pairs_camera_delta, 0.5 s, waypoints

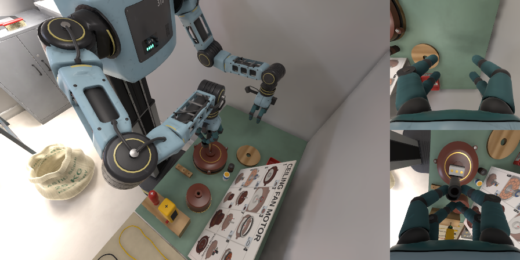R 50 26 700, 2 61 79, 93 28 -24, 17, tips 18 -17 130, 19 17 130, -19 7 131, -19 -5 130. L 299 -75 845, 2 61 80, 59 -65 48, 60, tips 18 38 131, 19 -39 131, -19 -38 131, -19 38 131. Base. Camera 1583, -2 -61 -79

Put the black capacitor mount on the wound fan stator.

R: position x=+11 y=-2 z=+12 rotation rx=+0.2 ry=+5.0 rz=+6.1 grip=-15 thumb thumb_x=+0 thumb_y=+4 thumb_z=-1 index index_x=+0 index_y=-7 index_z=-2 middle middle_x=+0 middle_y=-7 middle_z=-3 ring ring_x=+0 ring_y=+7 ring_z=-4 | L: position x=+0 y=+0 z=+0 grip=-1 thumb thumb_x=+0 thumb_y=+0 thumb_z=+0 index index_x=+0 index_y=+0 index_z=+0 middle middle_x=+0 middle_y=+1 middle_z=+0 ring ring_x=+0 ring_y=-1 ring_z=-1 | base forward=+0 left=+0 turn_left=+0.0
